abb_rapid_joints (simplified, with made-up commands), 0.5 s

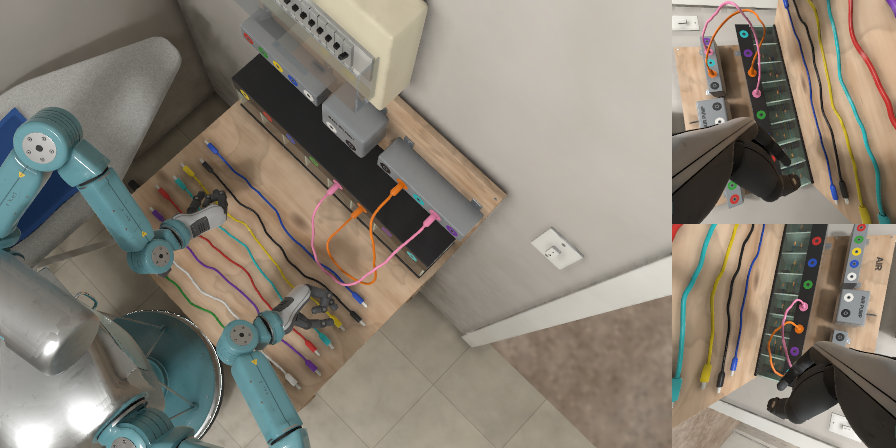R joints 131 64 -113 142 36 -87 34, 511 -311 144, 41 -68 -61, 86 50 2, 6, tips 15 31 125, 15 62 125, 6 44 74. L joints 138 3 -118 122 58 -89 68, 508 58 118, 47 64 -61, -81 58 -1, 7, tips 15 -31 124, 16 -62 125, 7 -44 74. Torso joints 192. Base. Camera 419 -418 1486, 17 17 -97, 71 -71 0
T_ROB_R: MoveAbsJ [130.6,63.7,-113.3,142.3,36.2,-87.3,33.9], v10, fine, tool0;
T_ROB_R: g_MoveTo 6.3;
T_ROB_R: Set_thumb [15.3,31.5,124.5];
T_ROB_R: Set_index [15.3,62.1,125.3];
T_ROB_R: Set_middle [6.1,43.6,74.3];
T_ROB_L: MoveAbsJ [138.0,2.7,-118.2,121.6,57.6,-89.1,68.1], v10, fine, tool0;
T_ROB_L: g_MoveTo 7.0;
T_ROB_L: Set_thumb [15.1,-31.0,124.0];
T_ROB_L: Set_index [15.5,-62.1,125.1];
T_ROB_L: Set_middle [6.7,-44.0,74.0];
Set_torso [191.5];
Set_base [0.0,0.0,0.0];

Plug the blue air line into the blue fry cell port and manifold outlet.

T_ROB_R: MoveAbsJ [115.6,41.9,-115.0,131.0,34.8,-108.5,60.2], v200, fine, tool0;
T_ROB_R: g_MoveTo 6.6;
T_ROB_R: Set_thumb [15.3,31.6,124.5];
T_ROB_R: Set_index [14.9,62.3,125.3];
T_ROB_R: Set_middle [6.0,43.4,74.2];
T_ROB_L: MoveAbsJ [130.1,3.6,-125.4,116.2,61.1,-98.0,80.4], v200, fine, tool0;
T_ROB_L: g_MoveTo 7.7;
T_ROB_L: Set_thumb [15.5,-30.2,124.4];
T_ROB_L: Set_index [15.3,-62.7,125.3];
T_ROB_L: Set_middle [6.6,-43.9,74.1];
Set_base [-0.1,0.0,0.0];
